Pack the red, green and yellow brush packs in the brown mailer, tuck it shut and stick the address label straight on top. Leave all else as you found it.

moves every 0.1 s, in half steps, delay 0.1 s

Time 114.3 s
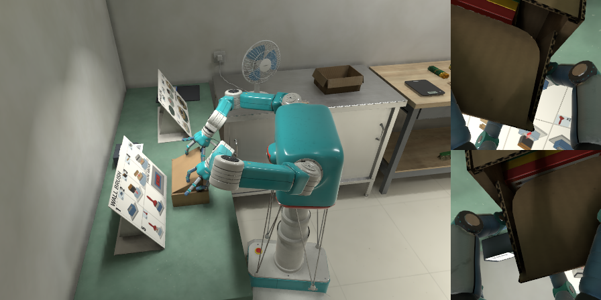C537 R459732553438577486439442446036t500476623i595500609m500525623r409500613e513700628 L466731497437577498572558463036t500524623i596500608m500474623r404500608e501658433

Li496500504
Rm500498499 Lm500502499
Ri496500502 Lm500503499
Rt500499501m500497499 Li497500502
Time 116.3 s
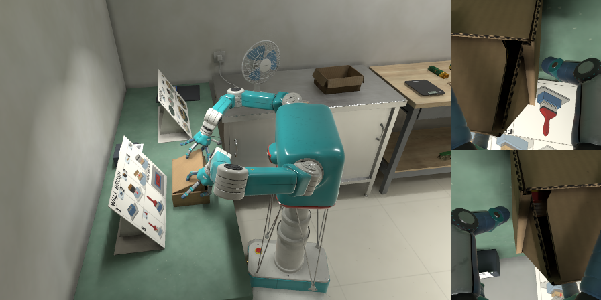C537 R462737556455587479452457424074t500472623i596500608m500559623r409500613e515699633 L470737495452587510566543439075t500528623i596500609m500439622r404500609e504659424

R507474505510496490500t500503498i497500503m500485502r497500497 L509470495t500498498i497500503m500516502r503500503
R495446512506500494500i496500503r499500499 L505442488493502490500i496500504r505500504
R466448521497508504500t500502499m500486501 L497444486498488488500t500497499i495500504m500514501r504500503
R443470524488518511500t500505499i498500502m500490499r501500500 L492466489503476485500t500495499i498500502m500510500
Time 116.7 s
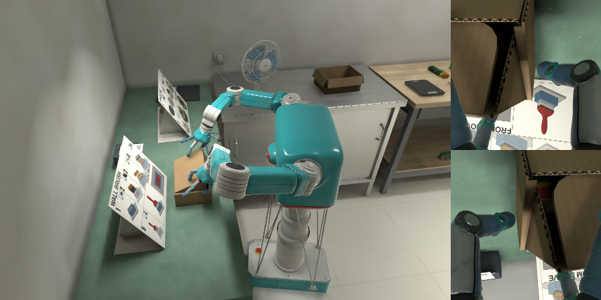C537 R462730558458589481450460423059t500477622i593500611m500549624r408500613e515695633 L471729493458590507569537437060t500524621i594500611m500451623r407500612e507655422

R427488528482524512500t500507499i495500503m500490499 L485480490504472482500t500501502i504500497m500502500r496500496
R419494528480524513500t500501502i503500498m500496500r494500495 L483484489504470482500t500500502m500508500r495500496
R419494528479524516500t500500502m500491500 L482486484502470483500t500500502m500512500e499494510
R419494528479524516500m500488500e502516499 L482486484503470485500t500497501
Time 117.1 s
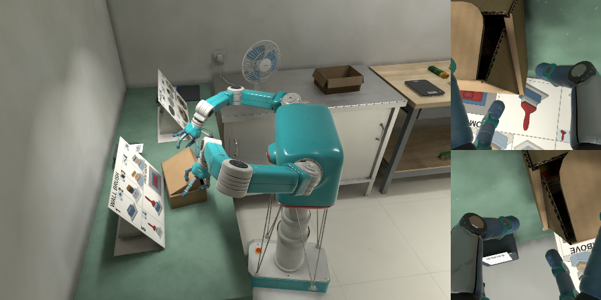C537 R445728564447582477443446439046t500481622i594500610m500540623r409500613e515698633 L468725490469595502585528455051t500523623i594500610m500458623r405500609e507654424

R419496528479526516500m500488500e499516494 L481486485505468484500t500497500m500512499
R419494526480526518500m500487500e495516487 L478488485505468484500m500513500
R419496528479526516500m500487500 L480488484505470484500m500512500
R419494528479524516500t500506498i499500501m500492497 L481486485505470484500t500497499m500504499
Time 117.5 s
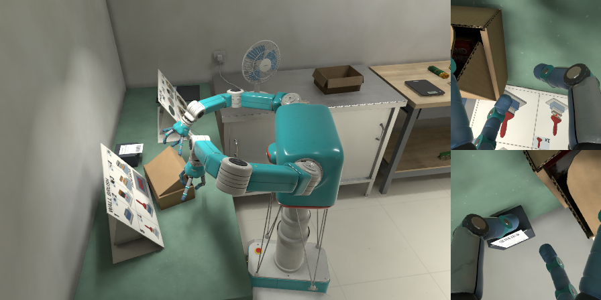C537 R427727570433571477440431459033t500481623i596500608m500527624r404500609e514701631 L464723487481598499596518477033t500520623i595500610m500473623r404500608e506654425

R421496527479524516500t500512495i497500503m500485493r503500502 L480488484505470484500t500490496i499500500m500511495r503500502
R423494526481524515500t500517491i494500505m500479488r506500505 L480488484505470484500t500499500i502500498m500502499r501500500
R425496525483524514500t500512493i493500506m500483491 L482488484503472485500t500496498i501500499m500511497r502500502
R432500521484522513500t500505497m500491496r505500504 L483490486502476487500t500493496i499500500m500516493r503500503
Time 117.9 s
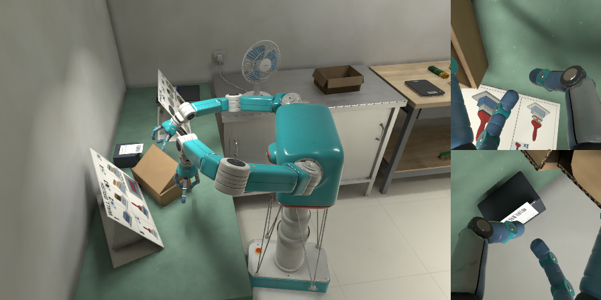C537 R410726576423560479443420481001t500494617i597500607m500509616r407500612e512704624 L460721483493600499600507500020t500514621i593500611m500481621r406500610e505656426

R449500514490518510500t500485507i501500499m500512508r496500496 L488494491501482490500t500503502i503500497m500498502r498500499
R468498508493512508500i501500499 L493494495502488495500t500499500i502500498m500501500r501500500
R486496503r494500495 L498494496501494497500t500508504i507500494m500491505r497500498
Rt500496502 L501496497
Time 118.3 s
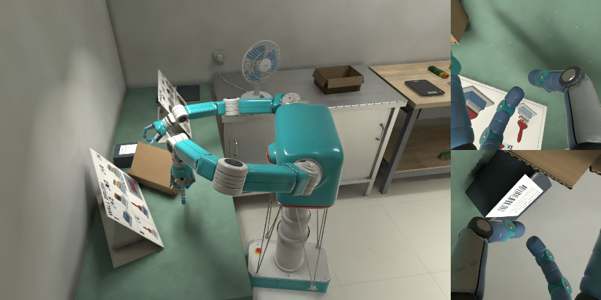C537 R400727580417553482447415494018t500484622i598500607m500515621r406500610e510705618 L457720482500600500599500512014t500513621i592500613m500486620r406500610e504656427

Rm500502501 Li505500495
Rm500501501 Li501500499
Ri498500502
R510500501
